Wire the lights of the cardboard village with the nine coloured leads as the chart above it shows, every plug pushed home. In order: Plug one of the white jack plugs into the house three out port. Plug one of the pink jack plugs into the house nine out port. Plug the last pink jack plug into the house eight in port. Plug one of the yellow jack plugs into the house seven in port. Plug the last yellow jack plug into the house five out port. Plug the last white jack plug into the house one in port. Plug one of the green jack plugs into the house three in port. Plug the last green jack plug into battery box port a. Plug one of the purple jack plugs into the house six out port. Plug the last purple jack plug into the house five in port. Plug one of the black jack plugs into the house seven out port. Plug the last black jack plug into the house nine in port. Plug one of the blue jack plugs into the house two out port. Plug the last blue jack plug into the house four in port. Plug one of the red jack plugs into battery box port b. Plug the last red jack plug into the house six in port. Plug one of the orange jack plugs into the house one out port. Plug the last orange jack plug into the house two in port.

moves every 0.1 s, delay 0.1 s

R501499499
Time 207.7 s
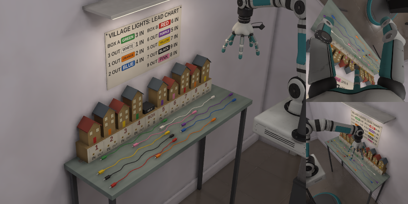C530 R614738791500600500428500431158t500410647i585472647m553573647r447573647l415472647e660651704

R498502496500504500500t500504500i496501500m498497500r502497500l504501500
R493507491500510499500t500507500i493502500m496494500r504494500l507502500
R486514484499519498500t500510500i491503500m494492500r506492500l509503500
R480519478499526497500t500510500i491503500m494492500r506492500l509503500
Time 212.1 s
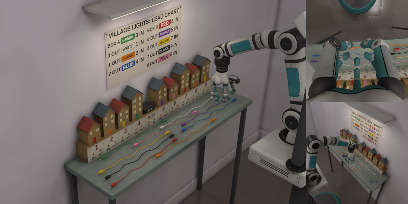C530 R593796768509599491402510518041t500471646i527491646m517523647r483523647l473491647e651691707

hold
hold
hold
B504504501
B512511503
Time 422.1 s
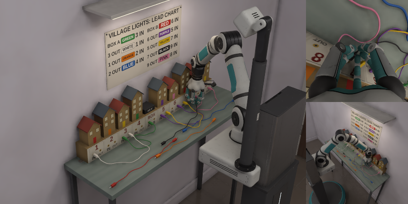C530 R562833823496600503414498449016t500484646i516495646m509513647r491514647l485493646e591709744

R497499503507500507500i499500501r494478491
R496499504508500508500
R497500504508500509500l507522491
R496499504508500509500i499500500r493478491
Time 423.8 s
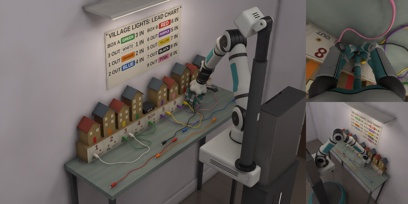C530 R560834825476595521415490449018t500482646i517494646m510514646r491514646l484493646e595705740

R506498495t500489500i514496501m507510501r477493493l486521493
R506497495t500490500i511497501m506509500r479495493l487518493
R505494496i507499502m504506500r481494494l489518494
R505489497t500497500r487493495l495513495
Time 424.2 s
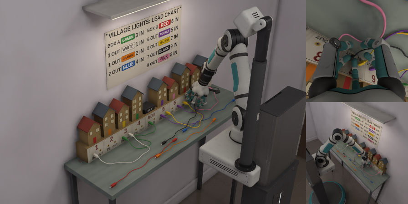C530 R563835822476595521415490449046t500470646i529490645m517524647r474521644l467499645e596703739

R506485498r497496499l501503499
R509482500r504499502l506491503
R510480503r512505504l508486504
R508485504r513506504l506487503
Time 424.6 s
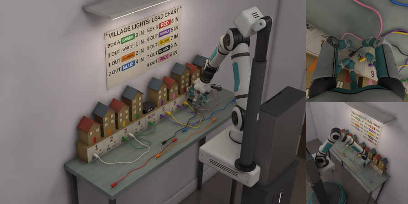C530 R566829822476595522415490449055t500467646i532490647m519527646r465518643l462504643e598701735

R504493502r510506503l503491502
Rr507504501
Rl501498500
hold
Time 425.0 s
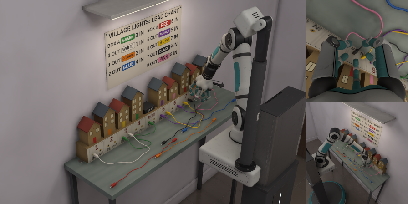C530 R568825823476595522415490449051t500467646i532490647m520527646r478525647l467490647e599700734

hold
R496498488500499499500
R490497475499498497500
R483496461499496495500
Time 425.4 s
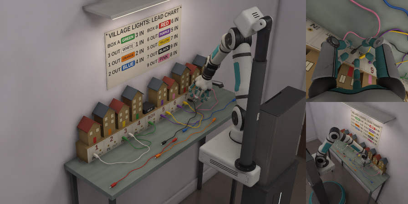C530 R566825820477595521415491448051t500467646i532490647m520527646r480527647l468490647e599699733

R478496453500495494500
R476495448500495493500
R476496448499495493500
R475497449499495493500
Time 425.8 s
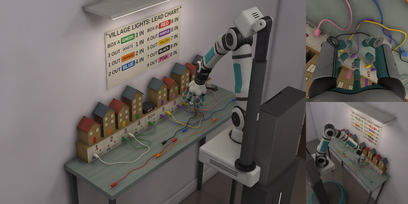C530 R557823800485597520418499442051t500467646i532490647m520527646r480527647l468490647e597694721

R474498450499495493500
R473499450498495493500
R472499450498495493500
R472499450499495493500
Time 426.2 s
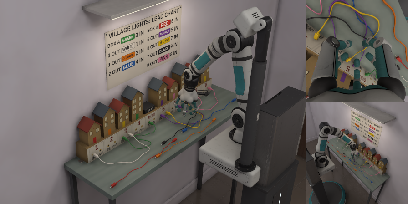C530 R545823778494598518423507436051t500467646i532490647m520527646r480527647l468490647e594691710

R473501450499495493500
R473503450498495493500
R473505450498495493500
R474508451498495494500
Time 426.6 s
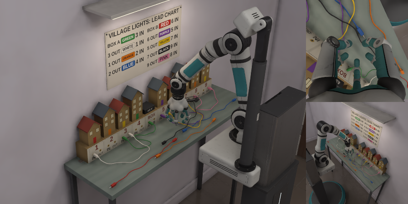C530 R534824756504598517430515431051t500467646i532490647m520527646r480527647l468490647e591690704

R475510453498495494500
R480509461498496495500
R486506471499497496500
R491504481
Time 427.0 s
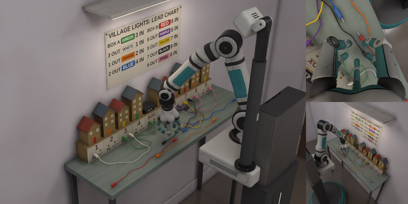C530 R524828738512598517436520426051t500467646i532490647m520527646r480527647l468490647e582692701

R495503488499499499500
hold
R500499499499500500500
R501499500
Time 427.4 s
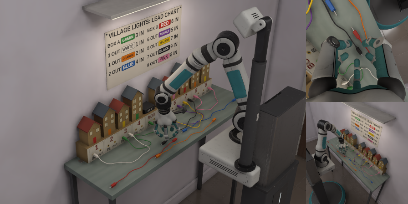C530 R522829733513598516437521425051t500467646i532490647m520527646r480527647l468490647e579693700

hold
hold
hold
R501506503502500499500t500503500i496501500m498497500r502497500l503501500
R500514507504501497500t500505500i495501500m497496500r503496500l504502500
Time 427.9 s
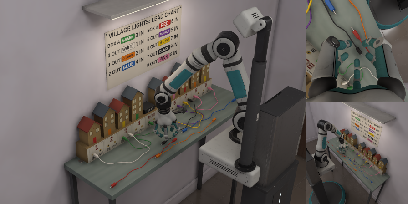C530 R522829733514598516437521425050t500467646i532490647m519527646r480527647l468490647e579693700

R500517508504501496500t500501500i498500500m500499500r501499500l501500500
R500516506504501497500t500504499i494502498m497495498r504495498l506502498
R501513503t500501500i498501500m499499500r501499500l501500500
R501508501i497501499m498498499r502498499l502501499
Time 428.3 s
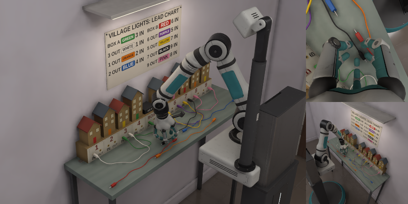C530 R521836736519596522437529427041t500471646i527491646m517523646r483523646l473491646e571697702

R501505501500500500500t500504499i493502498m496495498r504495498l506502498
R502503500t500502501i498500501m499499501r501499501l501500501
R501502500t500505500i496501501m498497501r502497501l503501501
Rt500507501i495502502m497496502r503496502l505502502
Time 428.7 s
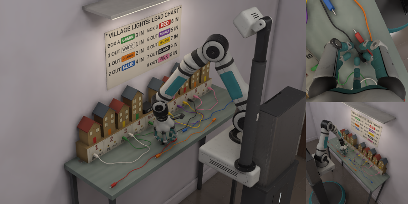C530 R521839736519596522437529428035t500474646i523492646m515521646r485520646l475492646e569698703

R501500499t500510500i491503500m495493500r506492500l509503500
Rt500505500i494502500m497496500r503496500l510503500
R500499498t500505499i495502499m500500499r501500499l505502499
R499499498t500502499i497501498m497498498r503497498
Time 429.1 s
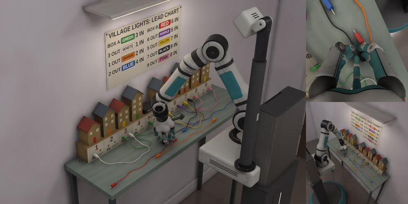C530 R521839736519596522437529428022t500482647i516495647m513516647r488515647l484495647e568698703

Rt500505497i492503495m493493495r507492495l505502496
R500499499t500506497i491503495m492491495r508490494l507502495
R500497499t500508496i489503494m490489493r510489493l510503494
R501495499i491502495r510491493l508503495
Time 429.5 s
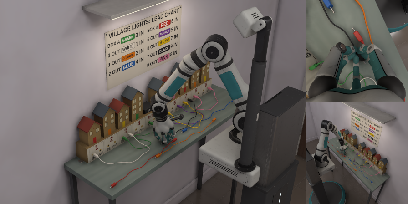C530 R520839735519596522438529427013t500488644i509497643m512511645r488510645l489496643e568698703

R502491500m490492494l507503496
R502487500i493502496
R501483500i494502496r510493494l505502497
R501482500t500494503i508497504m498504502r501504502l494498504
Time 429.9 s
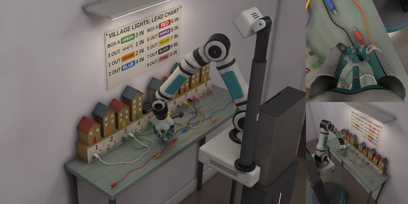C530 R520835735519596522437529427011t500488644i508498643m511510645r488509645l491497642e571697702

R501488501t500493504m497504503r502505503
Rm497504502r502505502
Rt500499501m496502501r504504501
Rr505503500l499500501
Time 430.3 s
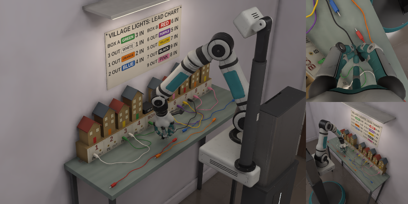C530 R520831735519596522438529427021t500482648i515495646m512515648r487514648l486495646e574695701

Rt500502499m495500499r506502499
Rm494498498
Rm494498497r506499498
R501498503m493497497r507499497
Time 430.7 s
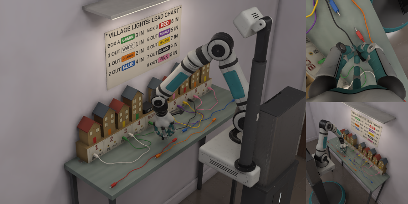C530 R520831735519596522437529427021t500484647i515495646m512516649r488516648l485495647e574695701

R501494512500501500500m493497496r507498497
R501488523500503501500r508498497
R501482536500505502500m492497496r508498497
R502478545500507502500r508498497
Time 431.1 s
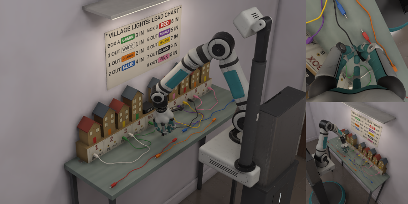C530 R520828742519596521435528429020t500484647i515495646m512514647r488515648l485495647e575695702

R506479549500508502500m491497496r509497496
R512483549500509502500
R521489546501511502500
R529495544501513502500m490497496r510497496
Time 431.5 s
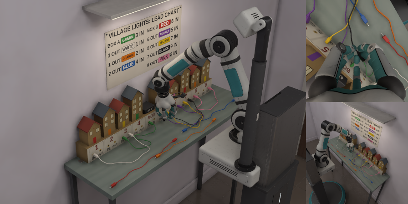C530 R523820763518597518426525438019t500484647i515495646m512514647r488514647l485495647e578695709

R534498542501514503500
R536500540500514503500m489497496
R537501539500513503500r511497496
R537502540500513503500
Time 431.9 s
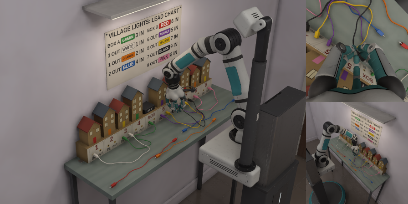C530 R538820781518597514413522455018t500484647i515495646m511513647r488514647l485495647e583695715

R537502540501514503500m489497496r512497496
R536501539501514503500m488497496
R536501539500514503500
R536501540500514503500r512498495
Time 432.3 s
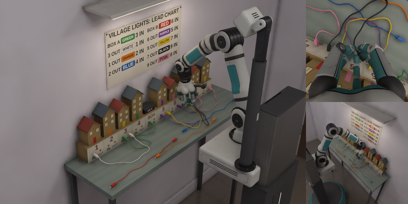C530 R553821799515598510405517474018t500484647i515495646m511513647r489513647l485495647e587697723

R536501540501514503500m487497495r513498495
R537501539501514503500
R537501539500513502500m486498495
R536502539500514502500r514498495
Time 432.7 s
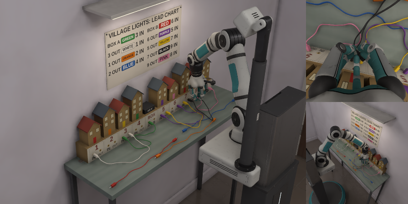C530 R569822816512599507401513495018t500484647i515495646m511513647r489513647l485495647e591701733

R535503539500515503500
R535504539500518504500m485498494
R532509537501523505500r515498494
R527514533501528506500
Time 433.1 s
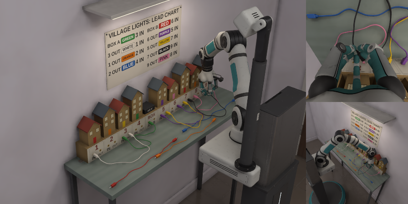C530 R583824833508600503402508520018t500484647i515495646m511513647r489513647l485495647e596707744

R521518529500530507500m485498494
R516519524500529507500m484498494r516498494
R509517518501523505500
R503513513501515503500
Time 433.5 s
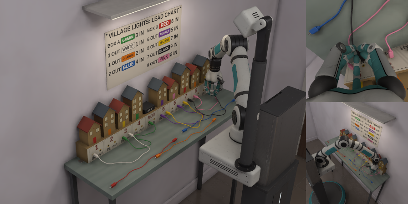C530 R592832846500600501419499559017t500484647i515495646m511513647r489513647l485495647e601718756

R497509509m484498493
R496506505m483498493r517498493
R497502501
hold
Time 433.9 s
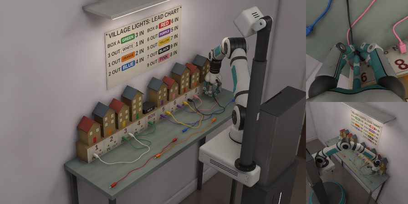C530 R591836849498600501425498566017t500484647i515495646m511513647r489513647l485495647e602723760

Rm482498493
Rr518498493
hold
R500499499500501500500
R499499498m481498493r519498493
hold
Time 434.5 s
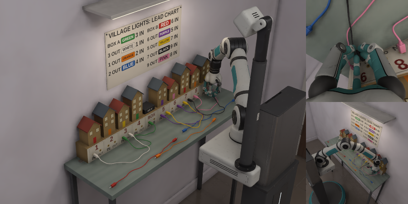C530 R590836849498600502425498566017t500484647i515495646m511513647r489513647l485495647e601723760

Rr519498492
R500498499
Rm480498492r520497492
hold
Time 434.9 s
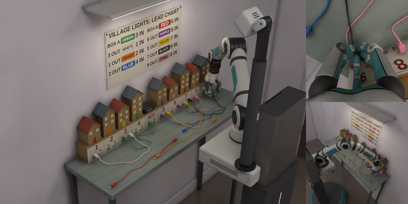C530 R590836849498600502425498566018t500484647i515495646m511513647r489513647l485495647e601723760

Rr520497492
R500499500501500501500
R499500501503500503500m479497491r521497491
R498501501504501504500
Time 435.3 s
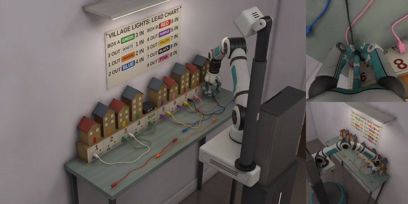C530 R590836849498600502425497566018t500484647i515495646m511514647r489514647l485495647e601723760

R498500501504502504500
R498500501503501504500r522497490
R498500501
R498500501m478497490
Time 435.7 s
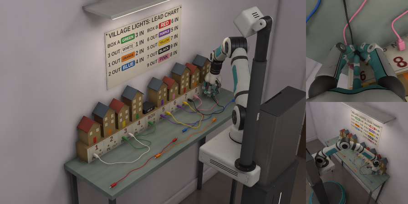C530 R589837851492599507427489567018t500484647i515495646m511514647r489514647l485495647e603721759

R498499501r522497490
R498498501
R498498500
R499499500r523497490
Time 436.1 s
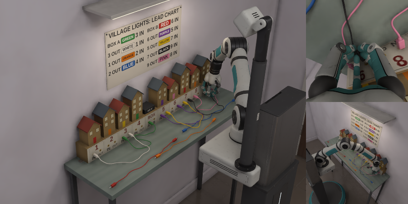C530 R588837851491599507427489567017t500484647i515495646m511513647r489513647l485495647e602722760

Rm477497490
hold
hold
Rr524497489
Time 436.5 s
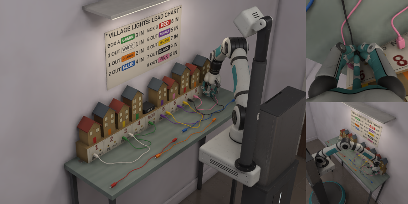C530 R588837852491599507427489567017t500484647i515495646m511513647r489513647l485495647e602722760

hold
R500496499m476497490
R500494499
R500493499r525497489
R499493499m476498489
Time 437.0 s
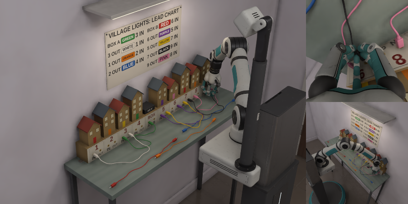C530 R588836852491599507427489567017t500484647i515495646m511513647r489513647l485495647e602722759

R499492500
R499492500
R499494500501500501500m475498489
R498496500502500502500r526497489
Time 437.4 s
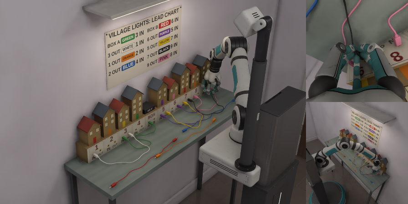C530 R588834852492599507427489567017t500484647i515495646m511513647r489513647l485495647e602721759

R497498501504500504500
R497498502505500505500
R497498503507500506500m474498489r526498488
R496499503508500508500
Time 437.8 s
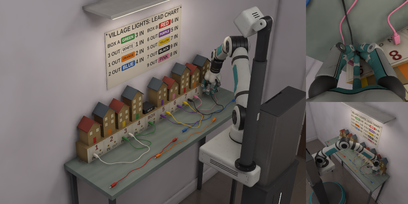C530 R587834852487598512427482566017t500483647i515495646m511513647r489513647l485495647e603720758

R495499503508500509500r527498488
R495498504508500508500m474499489
R494497505506500507500
R494496505505500505500m474502489r528501489
